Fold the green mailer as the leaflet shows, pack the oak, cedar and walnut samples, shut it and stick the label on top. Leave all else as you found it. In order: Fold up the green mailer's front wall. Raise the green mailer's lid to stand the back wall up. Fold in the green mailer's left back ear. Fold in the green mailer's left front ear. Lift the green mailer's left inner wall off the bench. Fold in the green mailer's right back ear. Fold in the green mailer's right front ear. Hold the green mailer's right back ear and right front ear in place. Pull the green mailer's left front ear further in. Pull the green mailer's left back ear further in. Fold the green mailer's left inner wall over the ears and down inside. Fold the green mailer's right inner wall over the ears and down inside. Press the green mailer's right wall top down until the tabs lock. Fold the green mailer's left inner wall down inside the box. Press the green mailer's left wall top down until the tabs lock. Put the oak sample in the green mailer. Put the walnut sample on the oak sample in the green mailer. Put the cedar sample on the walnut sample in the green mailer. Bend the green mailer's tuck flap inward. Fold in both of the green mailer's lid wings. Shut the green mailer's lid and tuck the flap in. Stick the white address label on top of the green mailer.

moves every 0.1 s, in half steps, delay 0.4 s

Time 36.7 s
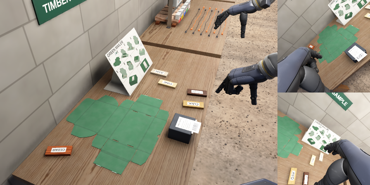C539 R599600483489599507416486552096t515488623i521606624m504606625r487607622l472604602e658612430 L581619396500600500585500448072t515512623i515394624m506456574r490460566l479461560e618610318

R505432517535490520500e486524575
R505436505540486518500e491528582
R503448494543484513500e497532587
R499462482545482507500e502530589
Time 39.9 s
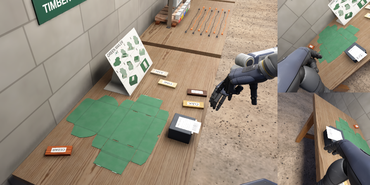C539 R611697472498600500422498437096t515488623i521606624m504606625r487607622l472604602e701648523 L581619396500600500585500448072t515512623i515394624m506456574r490460566l479461560e619610318

hold
R504496501
hold
hold
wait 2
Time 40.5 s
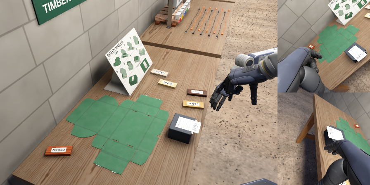C539 R611697472499600499422498438096t515488623i521606624m504606625r487607622l472604602e702648523 L581619396500600500585500448072t515512623i515394624m506456574r490460566l479461560e619610318

L502500500
L501504504
L501508508502502500500e489518508
L500514514e486530512
L499520518504504501500e485536516
L499524522504504499500e485536518
L498528526504504499500e482542526
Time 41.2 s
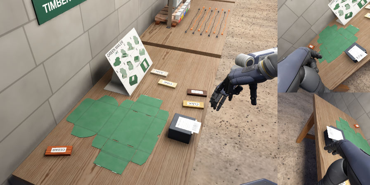C539 R611697472499600499422498438096t515488623i521606624m504606625r487607622l472604602e702648523 L581620396500600500585500448072t515512623i515394624m506456574r490460566l479461560e618611318

L499534530504506501500e481556531
L501540535504506499500e482560536
L504546541506506499500e488564537
L509550546506506499500e489568547
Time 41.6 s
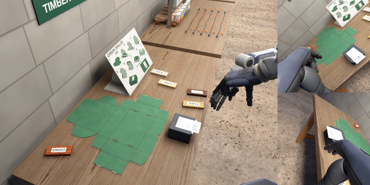C539 R611697472499600499422498438096t515488623i521606624m504606625r487607622l472604602e702648523 L580623400500600502584501446072t515512623i515394624m506456574r490460566l479461560e616618321

L514554551505508497500e492574551
L520558554505508495500e499578557
L525562559505508495500e507580560
L533566560505508495500e515580561
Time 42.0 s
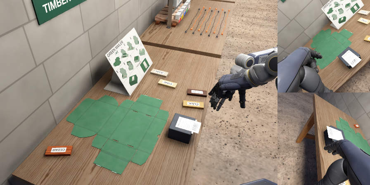C539 R611697472499600499422498438096t515488623i521606624m504606625r487607622l472604602e702648523 L579633408502600506581502442072t515512623i515394624m506456574r490460566l479461560e612630328

L543568561505508495500e525580563
L551570563503508494500e535580564
L559572562501508494500e543576565
L570572559501508492500e553572561
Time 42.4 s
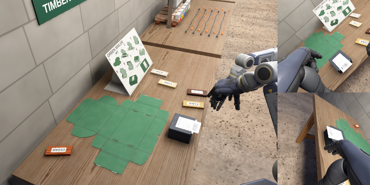C539 R611697473499600499422498438096t515488623i521606624m504606625r487607622l472604602e702648523 L583646420506599510578501437072t515512623i515394624m506456574r490460566l479461560e612647340

L579572555499508492500e564568556
L585568550499508492500e573562554
L588560548501506494500e580556549
L584550547505502497500e584550543
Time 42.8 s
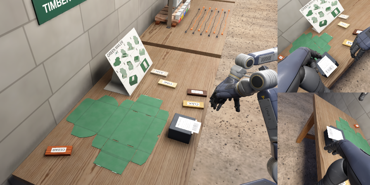C539 R612697473499600499422498438096t515488623i521606624m504606625r487607622l472604602e702648523 L593662433512599512574499433072t515512623i515394624m506456574r490460566l479461560e619664354

L578538544508496499500e588542536
L569530537510490502500e591534526
L563526526510488503500e595524515
L556526515507486505500e595518500
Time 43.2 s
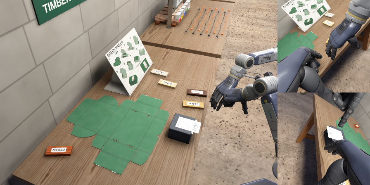C539 R612697473499600499422498438096t515488623i521606624m504606625r487607622l472604602e702648523 L611676445518598511570495429072t515512623i515394624m506456574r490460566l479461560e635678365

L554526502503486507500e589510487
L550526490501488508500e582504478
L546526479498490510500
L541526472497492510500
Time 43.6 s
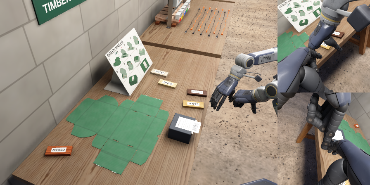C539 R612697473499600499422498438096t515488623i521606624m504606625r487607622l472604602e702648523 L627684454517597518574499432072t515512623i515394624m506456574r490460566l479461560e656686371

L535524467494494511500e555490458
L530522464492496513500e541488456
L526518464492498513500e535486455
L520514463492498511500e531484458
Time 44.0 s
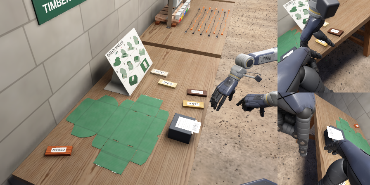C539 R612697473499600499422498438096t515488623i521606624m504606625r487607622l472604602e702648523 L637690453510597520580505440072t515512623i515394624m506456574r490460566l479461560e675688366

L518510464492498511500e524484461
L513508468494500511500e518484464
L510506473494500511500
L507504479495500509500
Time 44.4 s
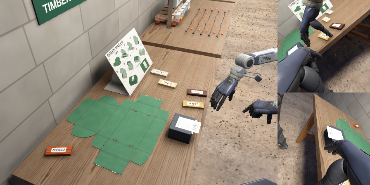C539 R612697473499600499422498438096t515488623i521606624m504606625r487607622l472604602e702648523 L643695445500599515581509442072t515512623i515394624m506456574r490460566l479461560e686685356

L505502483495500505500
L504502488497502504500
L503500494
hold
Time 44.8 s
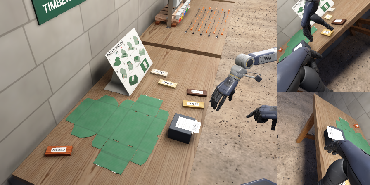C539 R612697473499600499422498438096t515488623i521606624m504606625r487607622l472604602e702648523 L646697438492599510580513442072t515512623i515394624m506456574r490460566l479461560e690681348

hold
hold
hold
hold
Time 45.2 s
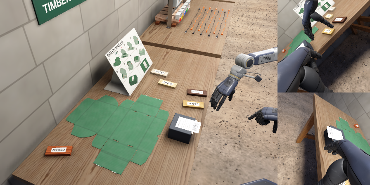C539 R612697473499600499422498438096t515488623i521606624m504606625r487607622l472604602e702648523 L646697436489599508579514441072t515512623i515394624m506456574r490460566l479461560e692680345

L503498496
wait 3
B501501500
B506503501
B513506502
B520509503
B526513503
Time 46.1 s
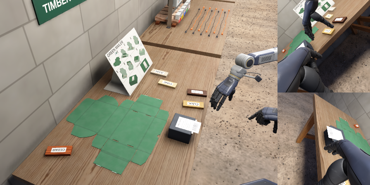C539 R612697473499600499422498438096t515488623i521606624m504606625r487607622l472604602e702648523 L647697435489599508579514441072t515512623i515394624m506456574r490460566l479461560e692680345

L496502499 B533516504
B538519505
B543521506
B548524507
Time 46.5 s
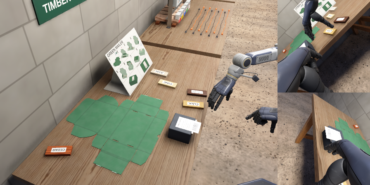C539 R607696473498600499422498437096t515488623i521606624m504606625r487607622l472604602e696648524 L642697436488599508580514441072t515512623i515394624m506456574r490460566l479461560e687680345

B552526508
B555527508
B558528508
B560529508
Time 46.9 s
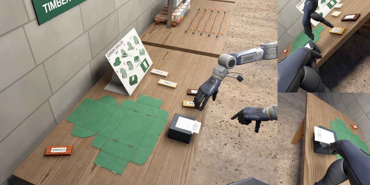C539 R587697473498600499423498436096t515488623i521606624m504606625r487607622l472604602e676648525 L623697436489599508581514442072t515512623i515394624m506456574r490460566l479461560e670680347

B560530508
B560530508
R503498496 B560529508
B558528508
